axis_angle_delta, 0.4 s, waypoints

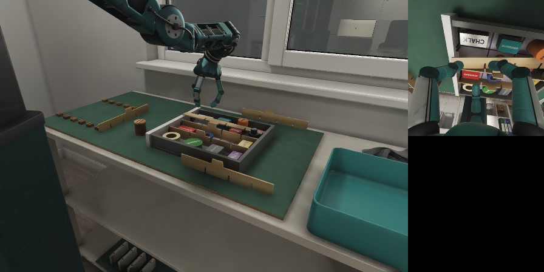R 543 -243 115, -17 13 -98, -74 -67 4, 57, tips 0 -36 153, 31 18 152, -32 19 152. Base. Camera -342 -352 407, 89 10 -43, 12 -99 1

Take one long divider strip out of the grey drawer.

position: 0.0 0.1 0.1; rotation: -0.83 0.54 0.11 0.2; gripper: 5.7; thumb: 0.0 0.0 0.0; index: 0.0 0.0 0.0; middle: 0.1 -0.1 0.0
base: 0.0 0.0 0.0
